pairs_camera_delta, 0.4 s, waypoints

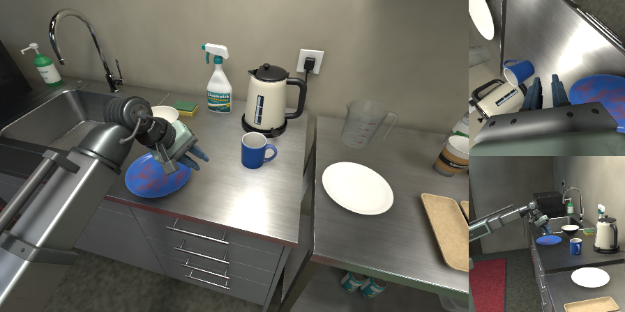R -92 12 603, 48 40 78, -72 69 9, 22. Camera 556, 0 -72 -69

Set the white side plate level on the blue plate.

position x=+151 y=+42 z=+9 rotation rx=+5.2 ry=+6.7 rz=-6.7
